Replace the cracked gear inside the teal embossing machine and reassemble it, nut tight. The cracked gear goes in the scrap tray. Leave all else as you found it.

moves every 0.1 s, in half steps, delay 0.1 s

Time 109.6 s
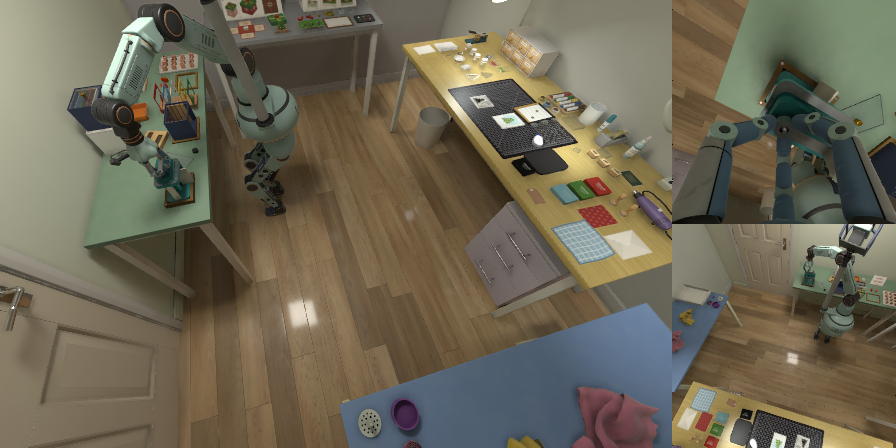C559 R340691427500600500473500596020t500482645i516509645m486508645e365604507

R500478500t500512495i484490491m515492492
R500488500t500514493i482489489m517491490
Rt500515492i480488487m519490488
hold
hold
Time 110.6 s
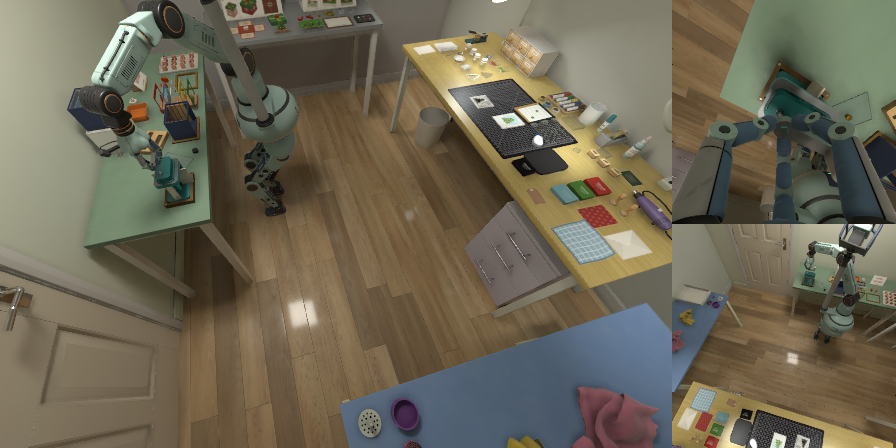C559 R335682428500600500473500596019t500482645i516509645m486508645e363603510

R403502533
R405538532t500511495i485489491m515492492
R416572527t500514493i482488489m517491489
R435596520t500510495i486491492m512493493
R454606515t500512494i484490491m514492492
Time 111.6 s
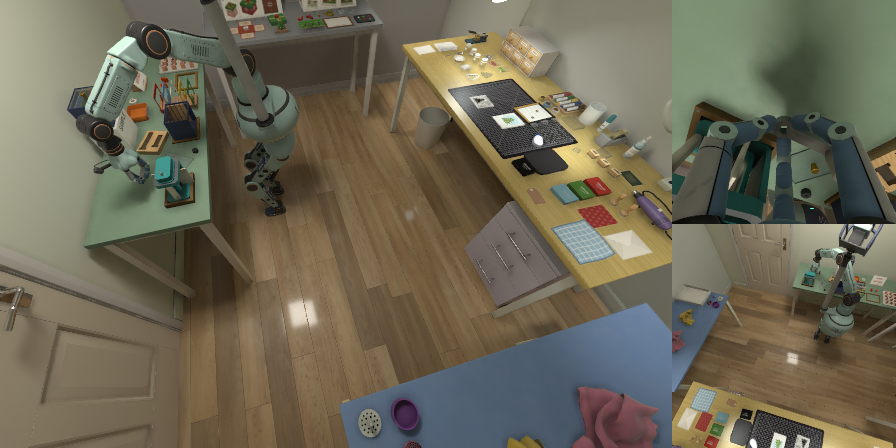C559 R305721439500600501473500596019t500482645i516509645m486508645e345621505

R500552500
R502532499t500513494i484489490m515492491
R502518499t500510496i487491493m512494494
R500508500
hold
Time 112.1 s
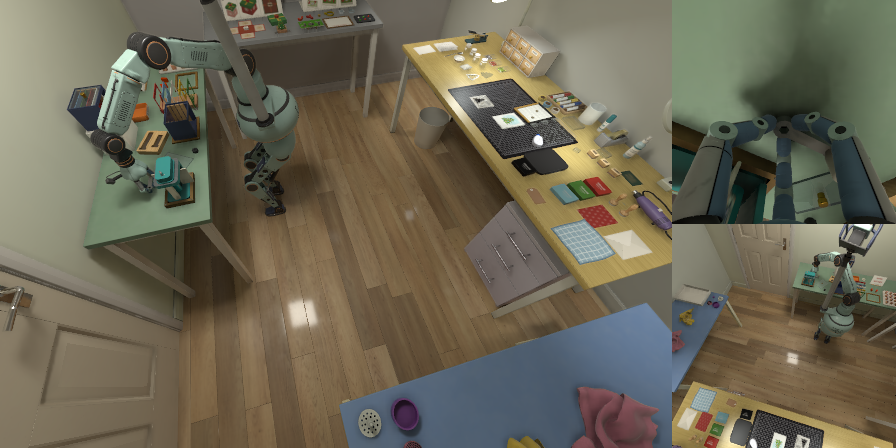C559 R305732439500600500473500596019t500481646i516509645m486508645e344625503

Rt500512495i485490492m513493493
Rt500511495i487491493m512494494
Rt500508496i490493494m509495495
Rt500503499i496498499m503498499
Rt500499500i501500500m499500500
Rt500497500i503501500m497502500
Rt500496500i503502500m497502500
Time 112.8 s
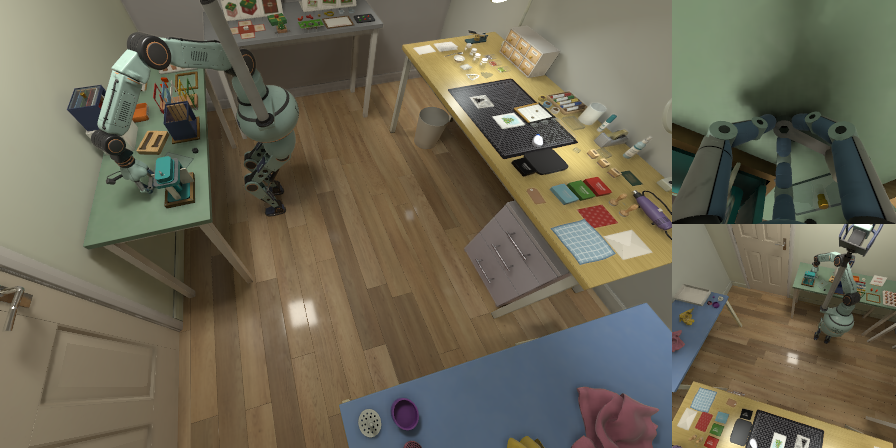C559 R305732439500600500473500596022t500480646i518510646m485508646e344625503

hold
Rm498501500
Rt500498500
hold
Ri501500500
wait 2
R500490500t500487501i512507501m487507501
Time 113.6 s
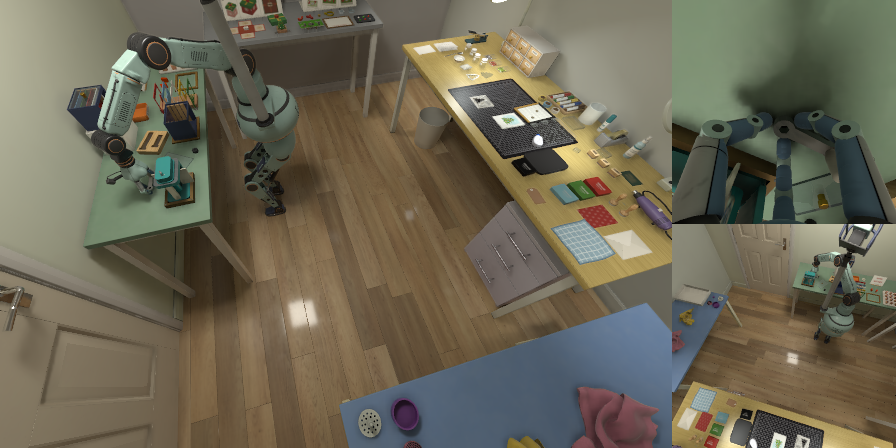C559 R305732439500600500473500596029t500476646i520511646m482510645e344625503

R500476500t500473500i521512500m478513501
R502454499t500480500i518511500
R504432499t500490500
R510412497i504503500
R517398495
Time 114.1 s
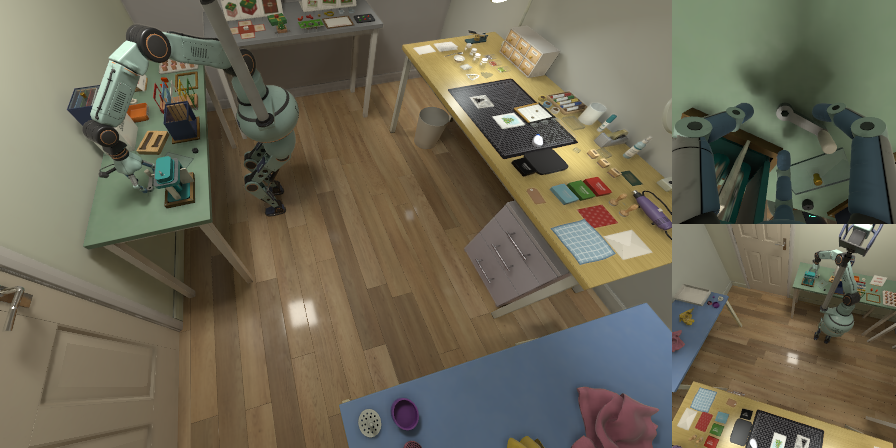C559 R306717438500600500473500596076t500453646i540523646m461523646e347617507

R531392491
R544396488500502500500
R558404484
R569412481
R578430476
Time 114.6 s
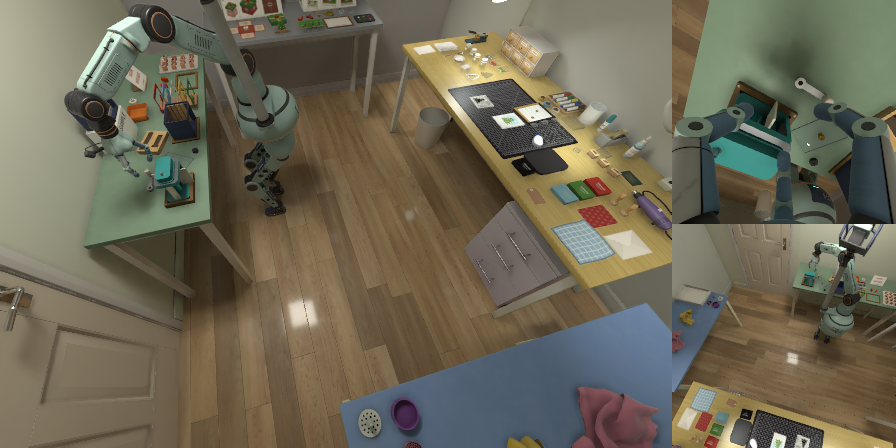C559 R319690434499600500474500597077t500453647i540523646m460523646e356605511

R586444474499502498500
R580470476
R571494480
R548520485
R525534491
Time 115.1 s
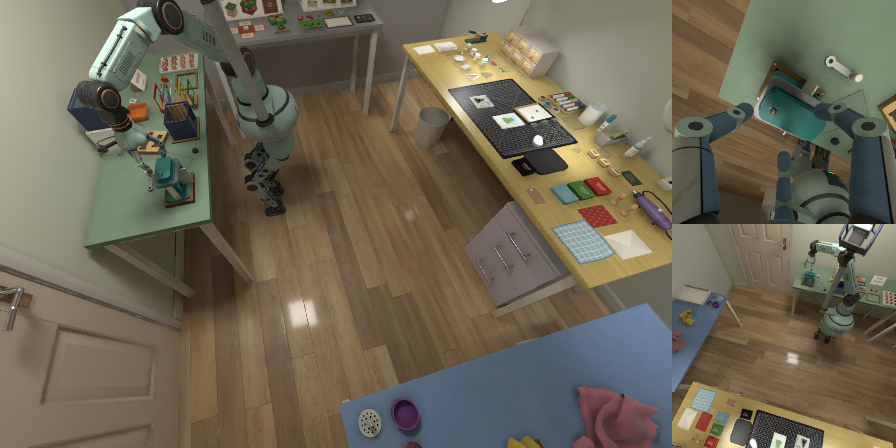C559 R339683428500600500475500597077t500453647i540523646m460523646e365602510

R508532498
R500522500
R498510501
R500506500
hold
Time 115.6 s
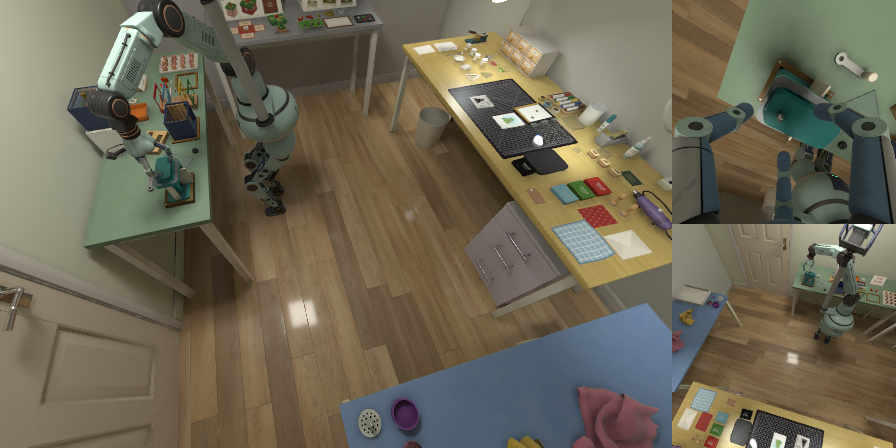C559 R340689428500600500475500597077t500453647i540523646m460523646e365603509

R500500500
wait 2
R500506500
R500516500
R498528501
R498536499
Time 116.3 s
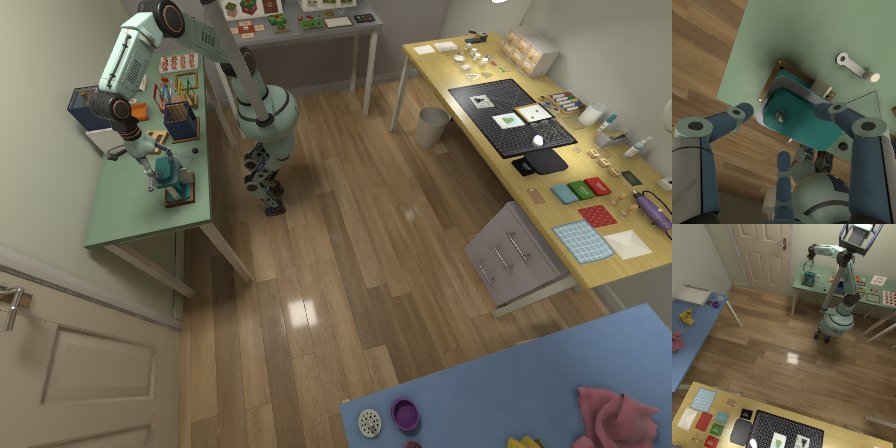C559 R340691428500600500475500597077t500453647i540523646m460523646e364604508

R498534499
R500526500
R500516500
R500510500
hold
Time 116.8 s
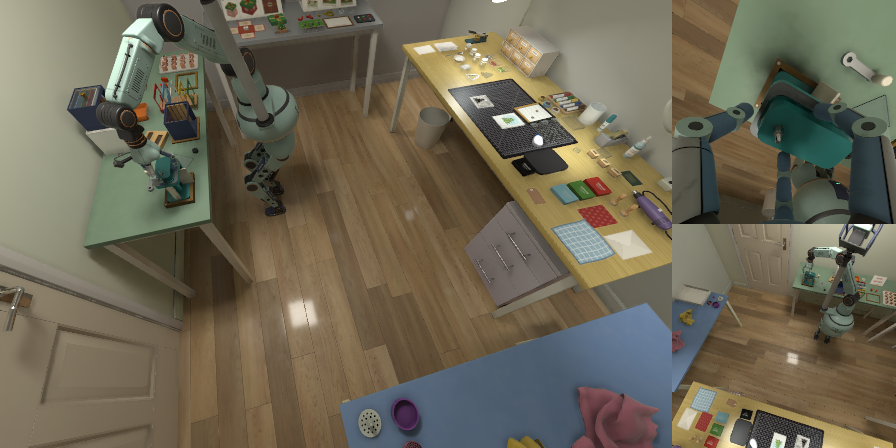C559 R340698428500600500475500597077t500453647i540523646m460523646e363605507

hold
R500500500
hold
Rt500506500i495497500m505497500
Rt500512500i490494500m510494500
Rt500512500i490494500m510494500
Rt500501500i498499500m502499500
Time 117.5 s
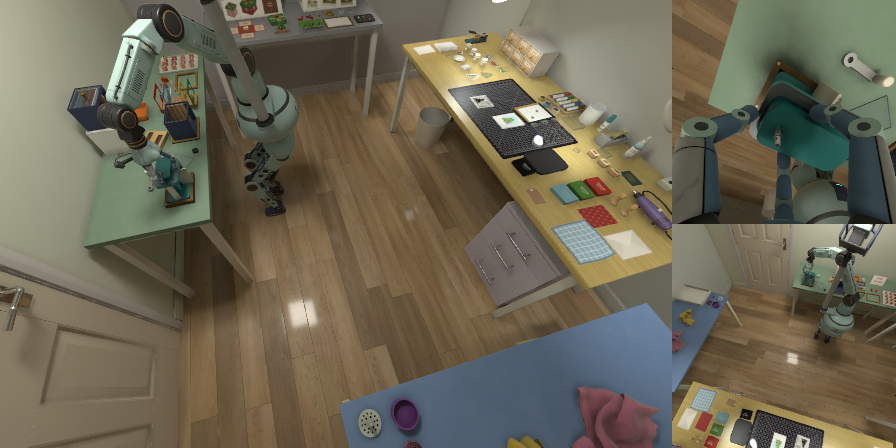C559 R340699428500600500475500597060t500463647i533519647m466519647e363605507

Rt500502498i494497498m506497498
Rt500507497i488493496m513493496
Rt500512496i483491494m518490494
Rt500509498
Rm517492495
R499494498
R499490498
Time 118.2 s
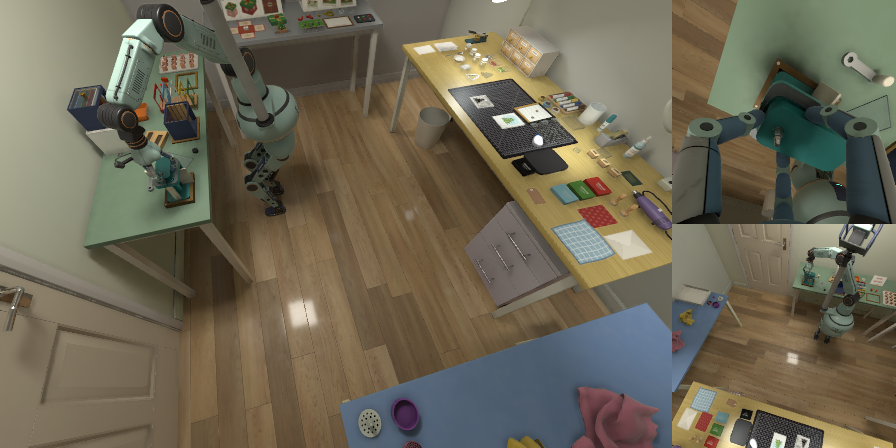C559 R340699428500600500475500597055t500468645i532517646m467518646e363605507

R500488500
R500488500
R500490500
Ri484494496
hold
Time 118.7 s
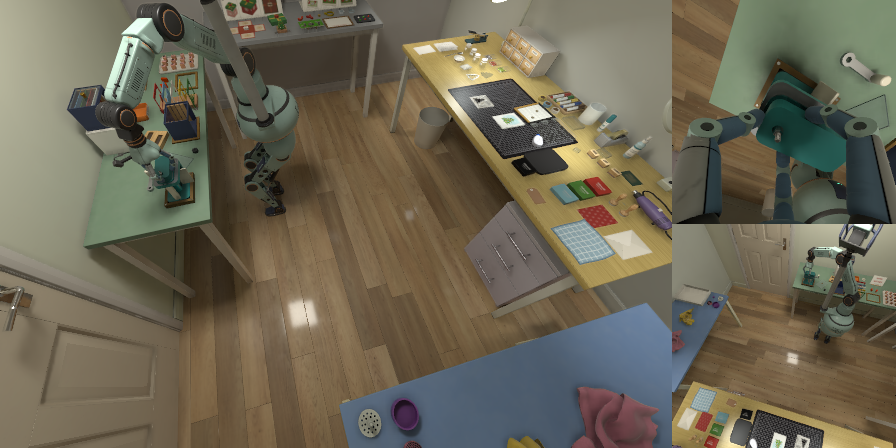C559 R340697428500600500475500597055t500467645i532517646m467517646e364605507

hold
R500488500m517493495
R501482502
R501480502
R501484502i485493495m517492495
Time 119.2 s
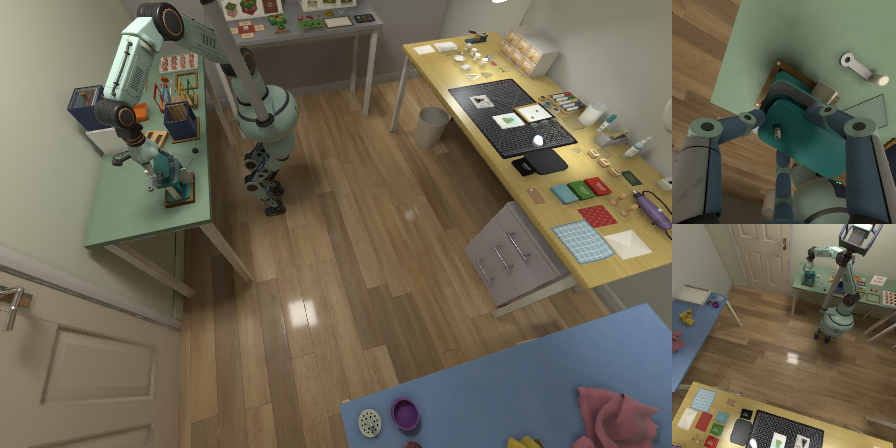C559 R339695428500600500475500597051t500472644i532516646m467516646e364604508

R500486500i484494495
Rm516494495
Rt500499500
hold
R502500499
hold
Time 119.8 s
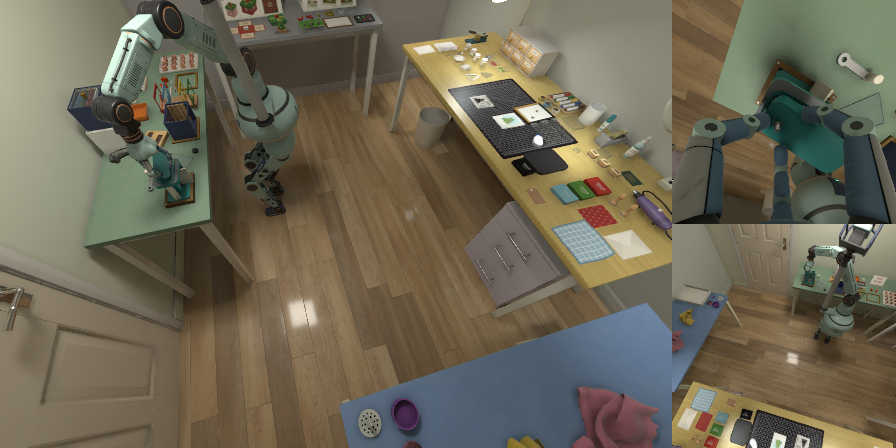C559 R339693428500600499475500597047t500473643i531513645m469513646e364604508

R500502500
R500506500i486496496
R500508500
R500510500
R502510499
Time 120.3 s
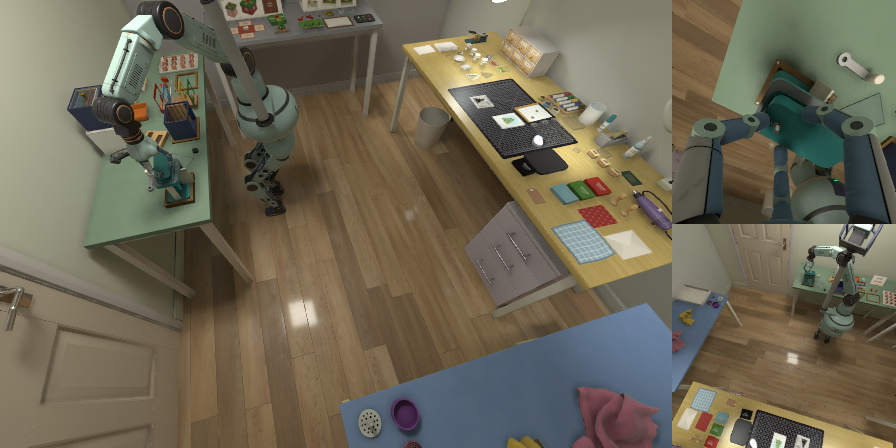C559 R339694429500600500475500597047t500473643i531513645m469513646e364604508

hold
hold
R499506498
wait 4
Ri487496496
Rt500497501i491498497m510498497
Rt500488503i500504500m500504500
Rt500481504i508509502m492509501
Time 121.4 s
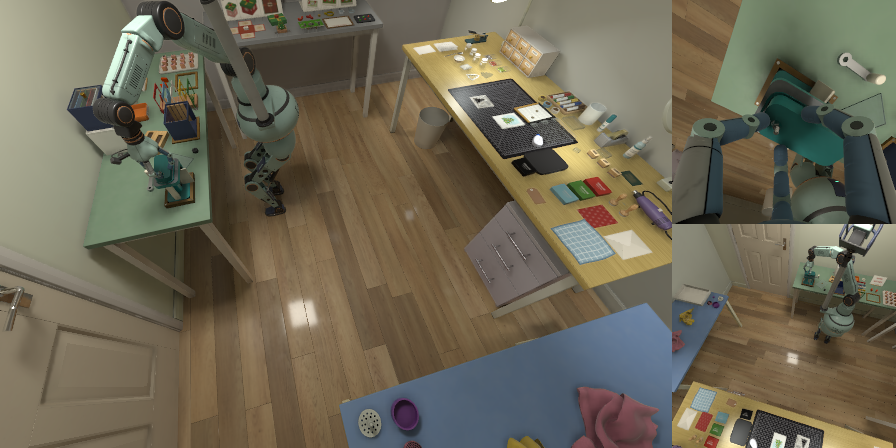C559 R339695428500600499475501597047t500473643i531513645m469513646e364604508

Rt500483503i510509502m490510501
Rt500490501i509508501m489509501
Ri504504500m495504500
Rt500499500i501501500m499501500
hold
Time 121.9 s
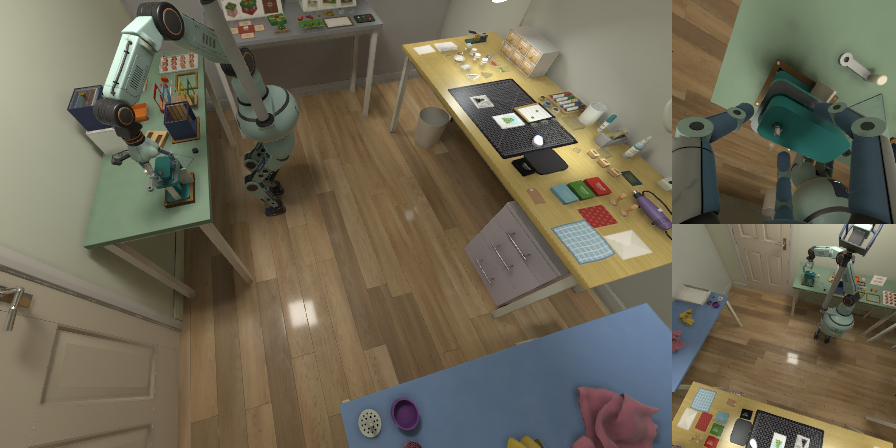C559 R339695428500600500475500597078t500453647i541523647m459523647e364604508

hold
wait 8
R502506499498500509500
R504512499496500516500
R506514498495500514500
R502512499498502509500
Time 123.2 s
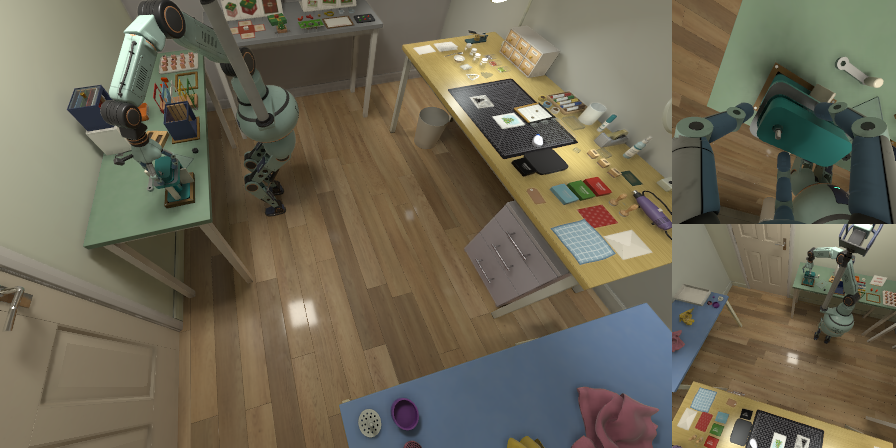C559 R340697428492600498475500597078t500453647i541523647m459523647e366603508

hold
R499502498
hold
hold
Rt500506500i495497500m505497500
Rt500512500i489494500m510494500
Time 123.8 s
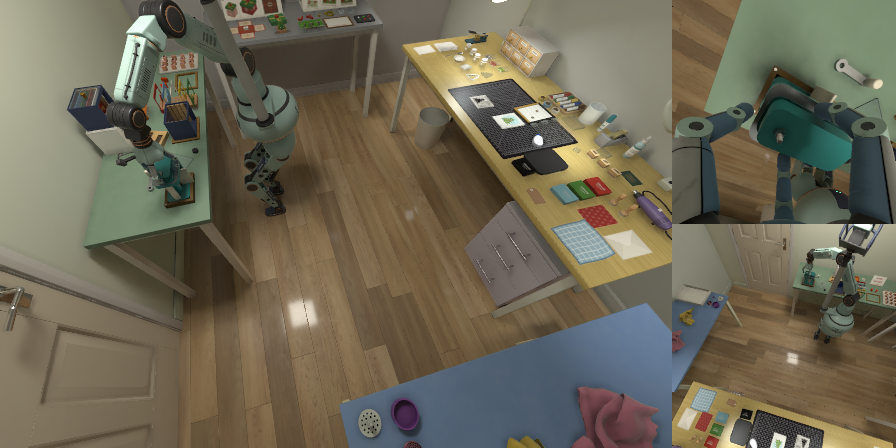C559 R340698428490600498476500597076t500454647i540523647m460523647e366603508

Rt500512500i489494500m511494500
Rt500501500i498499500m502499500
Rt500503499i494497498m505497498
Rt500508497i487493496m512493496
Rt500515495i479488492m520489493
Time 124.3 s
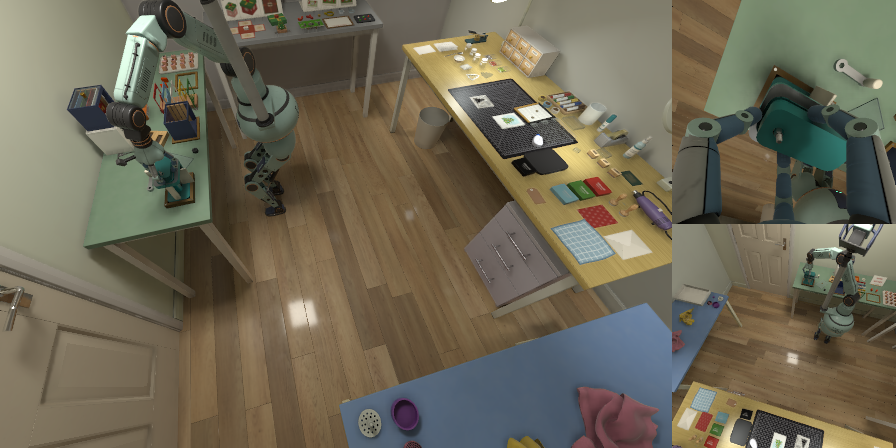C559 R340698428490600498476500597057t500466646i533519647m467518646e366603508

Ri480489493
Rt500510497
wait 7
R500498500499500498500
R500498500500500494500
R500498500502500491500i480491493m519492493
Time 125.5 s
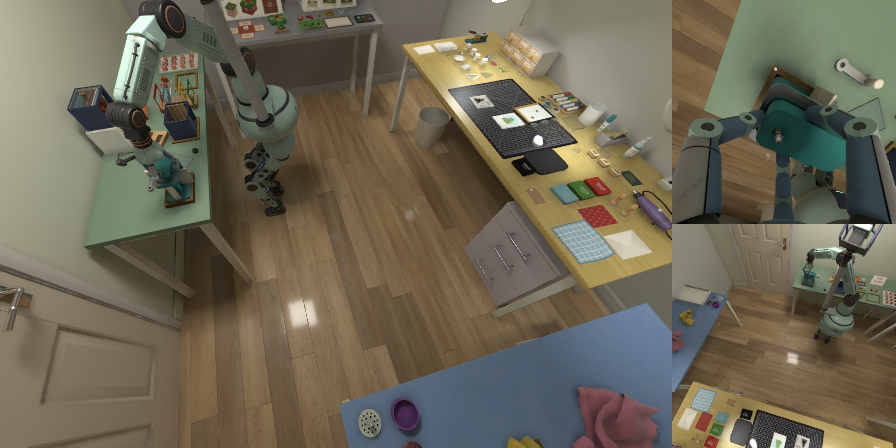C559 R340698428492600498476500597055t500468645i533517646m468517646e365603508

R500496500503500489500
R500496500505500488500
R498496501503500489500
R498496501501500489500
R500496500502500493500
